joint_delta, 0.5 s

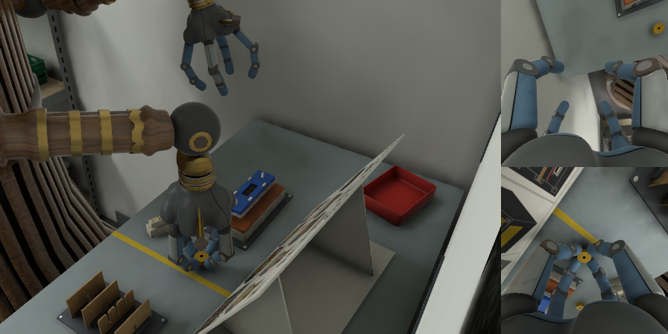R joints -38 -38 35 114 21 -82 -123, 304 -381 822, 0 0 -100, -64 77 0, 22, tips 0 -21 178, 20 0 177, -1 21 178, -21 0 178. L joints -9 -17 -15 127 -3 -93 96, 432 47 973, 27 -14 -95, -29 -95 6, 108, tips 0 64 179, 64 0 179, 0 -64 179, -64 0 179. Torso joints 597. Base. Camera 246 -990 1485, 19 78 -60, 97 -22 2

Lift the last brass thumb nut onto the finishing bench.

R499502500492500506498485t500507497i492500496m499492496r509499495 L500500500500500500500477t500478500i523500500m500515501r477500500 B500500500
